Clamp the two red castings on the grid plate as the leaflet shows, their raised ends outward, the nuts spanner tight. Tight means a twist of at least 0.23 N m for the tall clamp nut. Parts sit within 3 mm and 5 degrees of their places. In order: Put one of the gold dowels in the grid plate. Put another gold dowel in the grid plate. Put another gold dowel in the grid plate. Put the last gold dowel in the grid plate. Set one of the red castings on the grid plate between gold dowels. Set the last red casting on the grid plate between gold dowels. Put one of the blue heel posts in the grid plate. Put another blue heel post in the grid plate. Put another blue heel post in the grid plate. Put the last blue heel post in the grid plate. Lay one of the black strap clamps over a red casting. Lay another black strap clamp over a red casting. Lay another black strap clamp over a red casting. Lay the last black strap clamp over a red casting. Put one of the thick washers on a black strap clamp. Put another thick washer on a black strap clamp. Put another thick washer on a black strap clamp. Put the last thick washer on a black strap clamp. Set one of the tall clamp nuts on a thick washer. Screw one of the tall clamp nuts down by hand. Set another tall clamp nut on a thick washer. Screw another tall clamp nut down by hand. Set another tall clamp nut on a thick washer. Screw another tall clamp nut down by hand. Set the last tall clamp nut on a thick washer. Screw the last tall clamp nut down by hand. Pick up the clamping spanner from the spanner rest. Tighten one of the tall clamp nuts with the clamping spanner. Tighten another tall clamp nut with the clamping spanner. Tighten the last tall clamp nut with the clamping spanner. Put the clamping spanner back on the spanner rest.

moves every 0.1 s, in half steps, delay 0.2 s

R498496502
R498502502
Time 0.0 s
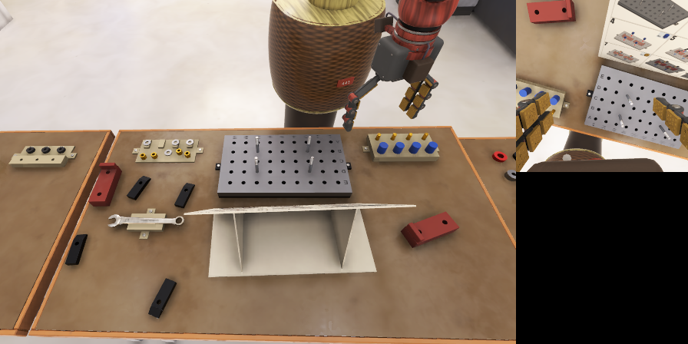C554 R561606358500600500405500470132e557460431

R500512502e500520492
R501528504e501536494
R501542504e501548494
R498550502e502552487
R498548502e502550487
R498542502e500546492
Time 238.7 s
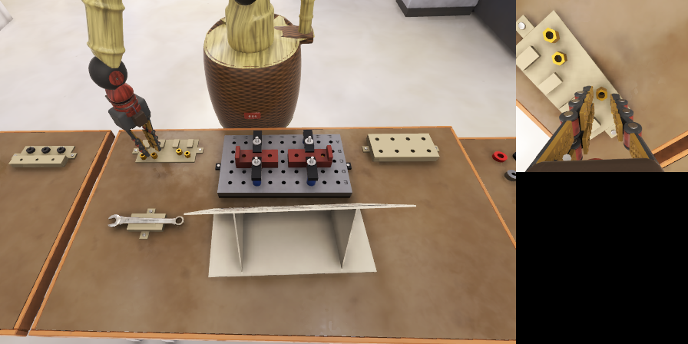C554 R407665396500600500440500420024e443504434

R503510501500498500500
R503522498
R504528500
R502520499
R502510503
hold
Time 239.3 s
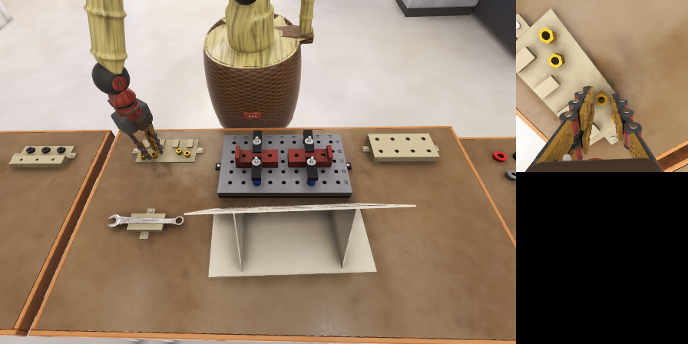C554 R407669396500600501441501419024e442507432

hold
R503496501
R503498501500500500487
hold
R501496502
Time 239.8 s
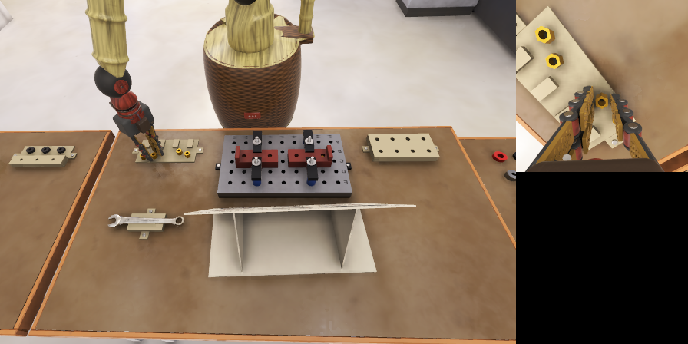C554 R407671396500600500441500419024e441508432

hold
hold
hold
hold
R501496502500500500493
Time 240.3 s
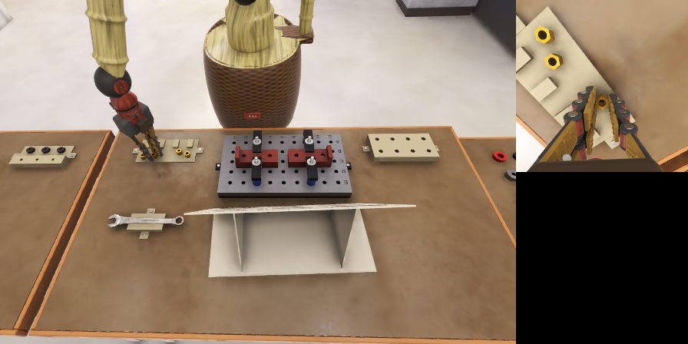C554 R407671396500600501441501419016e441508432

R501496502500500500504
hold
hold
hold
hold
hold
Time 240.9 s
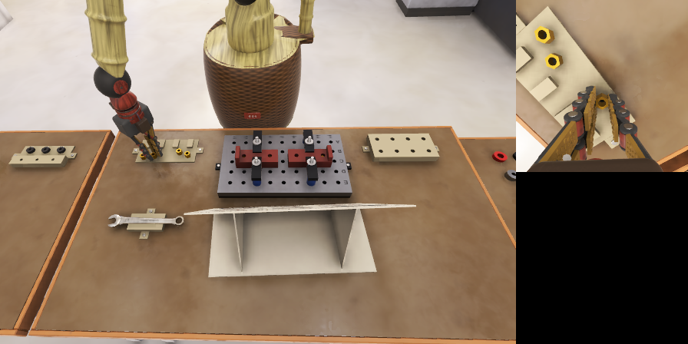C554 R407671396500600501441501419016e441508432

hold
R504474502498498501500
R505446501498494501500
R511414503500484500500
R523400503502474499500
R540398502502468499500
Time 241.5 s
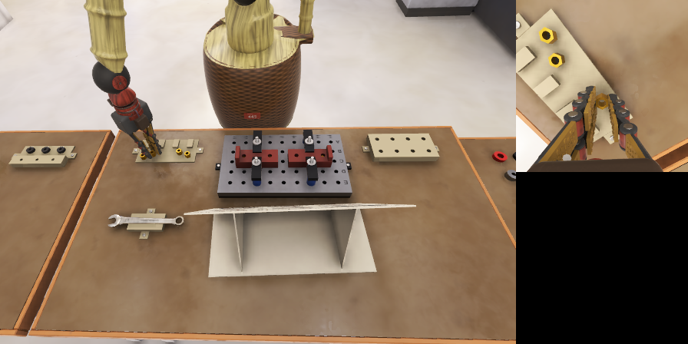C554 R407666396500600500442500418016e444505434

R563408500502466499500
R587434498502464499500
R603460498501464497500
R613482499501464497500
R616492499501464497500
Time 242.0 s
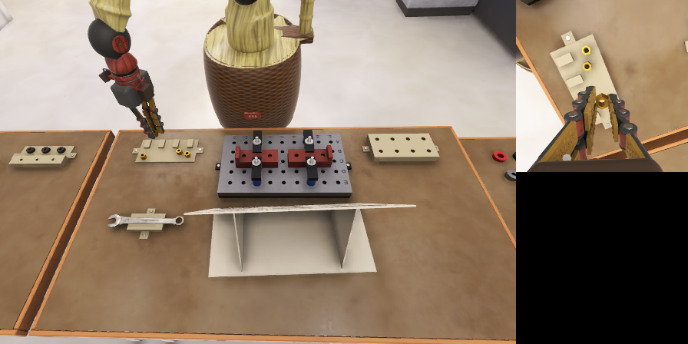C554 R419644395499600500466500406016e459490445

R618496500501464497500
R618496500499464498500
R618496500498466497500
R618496500500466496500
R617496498500464496500
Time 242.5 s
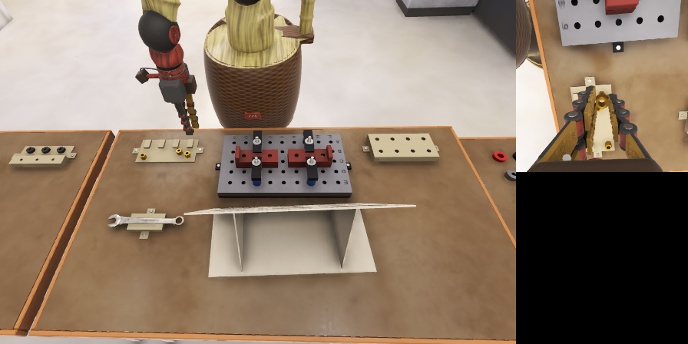C554 R445641395499600501494501400016e474485449

R615496498501464497500
R613498499501466497500
R608500499500468496500
R593508501500472496500
R574514500500476496500
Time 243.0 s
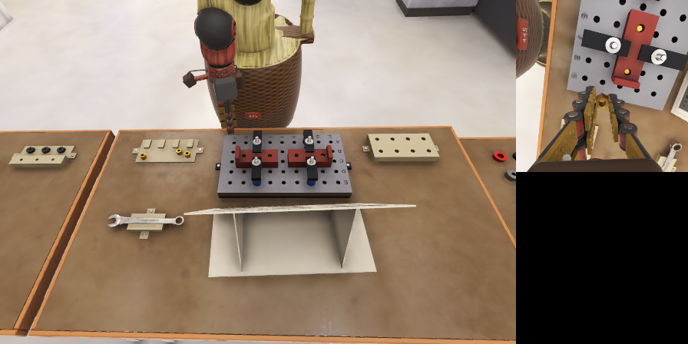C554 R478641394498600501527501404016e486483451

R547520500500484496500
R525522499
R508516502
R502506503
hold
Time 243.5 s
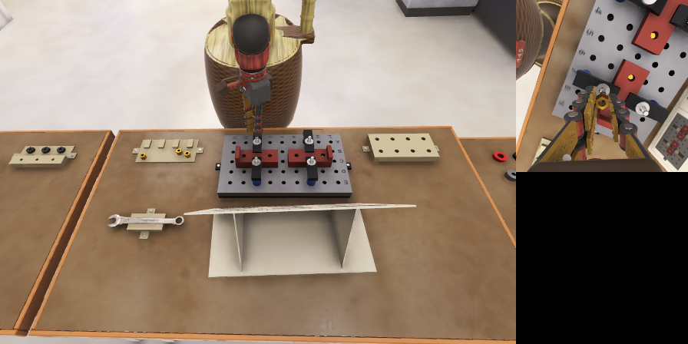C554 R494644394500600500543500410016e492485447

hold
hold
hold
R497498502
hold
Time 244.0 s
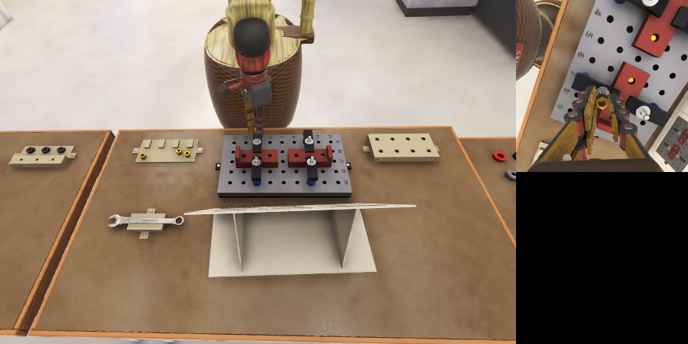C554 R495646394501600500543500410016e492485447

R495496503
R497496502
hold
hold
R498500501
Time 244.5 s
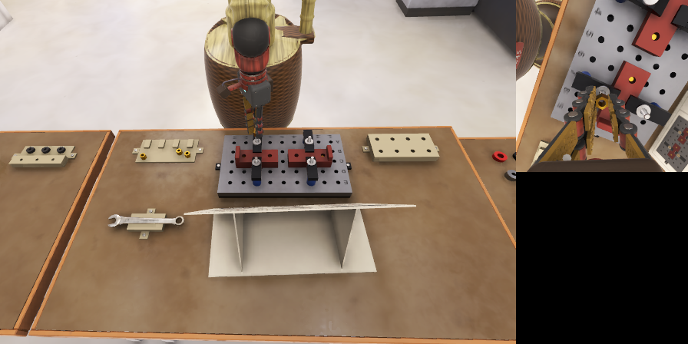C554 R494646394501600500543500410016e492485447

R497504499
R497508499
R498508501
R498508501
R498508501
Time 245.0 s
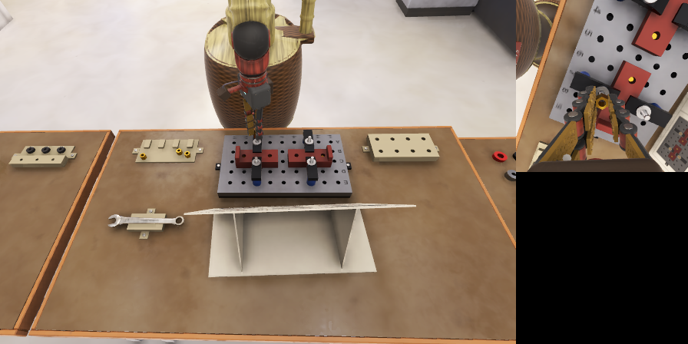C554 R494648394501600500543500410016e492486445

R499508503
R499508503
R497508502
R498508501500500500500
R498506501
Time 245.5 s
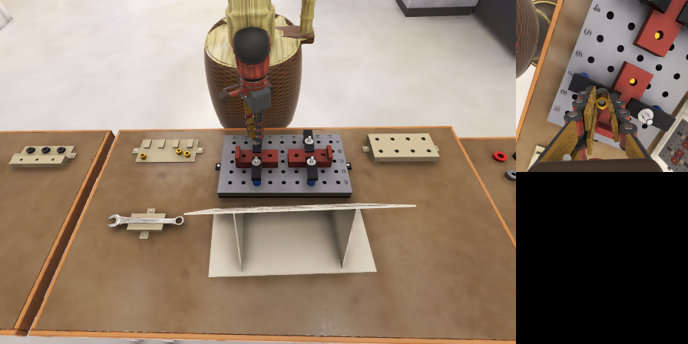C554 R494650394500600500543500410016e492488443

hold
hold
R498500501500544500500
R499500503500590500500
R499500503500614500500
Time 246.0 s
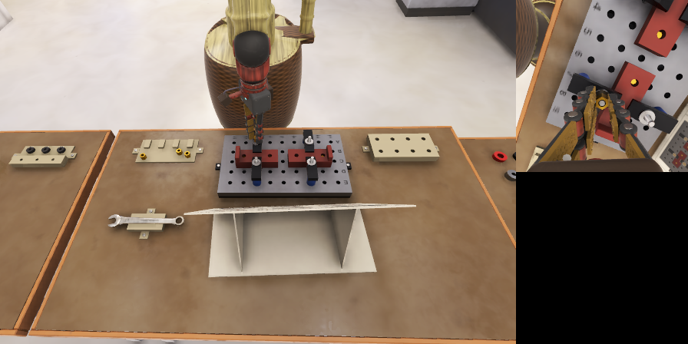C554 R494652394500600501541500409016e492489441

R499500503500614500500
R499500503500614500500
R499500503500616500500
R499500503500616500500
R499500503500616500500
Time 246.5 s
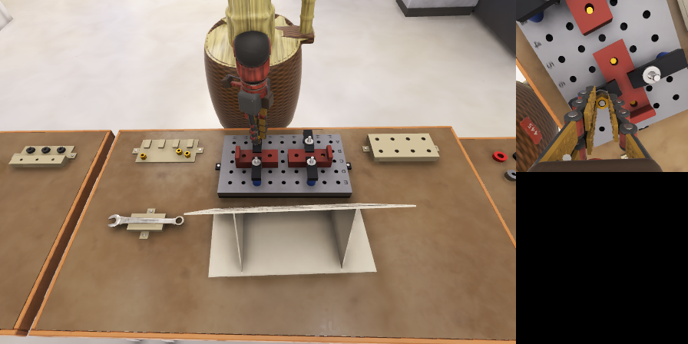C554 R494652394500600501456501410016e492489441

R499500503500616500500
R499500503500614500500
R501500502500614500500
R501500502500616500500
R501500502500616500500
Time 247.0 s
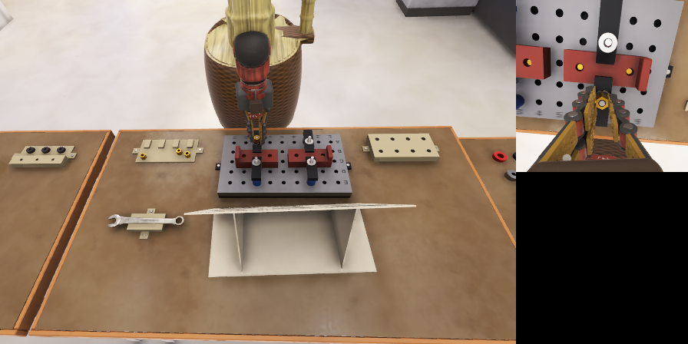C554 R494652394500600501400500499016e492489441

R500500500500616500500
R500500500500616500500
R500500500498614501500
R500500500498614501500
R500500500499616498500
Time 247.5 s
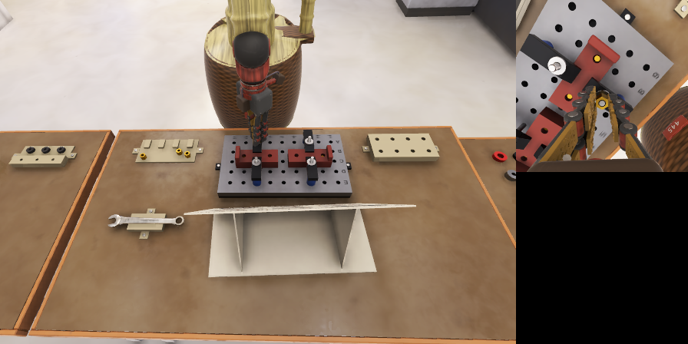C554 R494652394500600501447499585016e492489441

R500500500499616498500
R500500500498616501500
R500500500498614501500
R500500500500614500500
R500500500499616498500
